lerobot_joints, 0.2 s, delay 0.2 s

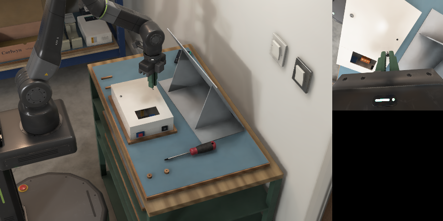R joints -2 30 94 0 57 -120, 505 -53 159, -1 -1 -100, 85 53 -1, 8. Torso joints 423. Base. Camera 19 -1503 1370, 26 70 -66, 94 -34 1
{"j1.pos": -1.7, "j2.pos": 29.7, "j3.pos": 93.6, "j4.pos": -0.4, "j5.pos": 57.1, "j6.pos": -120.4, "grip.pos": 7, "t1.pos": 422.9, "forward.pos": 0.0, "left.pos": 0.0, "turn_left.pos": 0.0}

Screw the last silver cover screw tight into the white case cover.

{"j1.pos": -6.1, "j2.pos": 32.0, "j3.pos": 92.3, "j4.pos": -0.2, "j5.pos": 55.8, "j6.pos": -133.3, "grip.pos": 5, "t1.pos": 422.9, "forward.pos": -0.1, "left.pos": -0.2, "turn_left.pos": 0.0}
